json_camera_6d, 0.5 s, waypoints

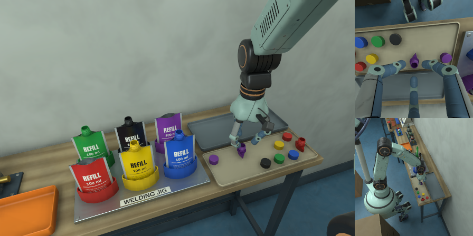R 191 59 663, 5 79 61, -96 -14 26, 40, tips 0 -28 147, 24 14 146, -24 14 147. Camera 523, -4 -79 -61
{"arm": {"position": [0.191, 0.059, 0.663], "rotation": [-0.291, 0.593, -0.751, -0.956, -0.142, 0.258], "gripper": 0.040, "thumb": [0.000, -0.028, 0.147], "index": [0.024, 0.014, 0.146], "middle": [-0.024, 0.014, 0.147]}}

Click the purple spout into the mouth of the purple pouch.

{"arm": {"position": [0.191, 0.073, 0.672], "rotation": [-0.291, 0.587, -0.755, -0.956, -0.144, 0.256], "gripper": 0.030, "thumb": [0.000, -0.023, 0.147], "index": [0.020, 0.012, 0.146], "middle": [-0.019, 0.011, 0.147]}}
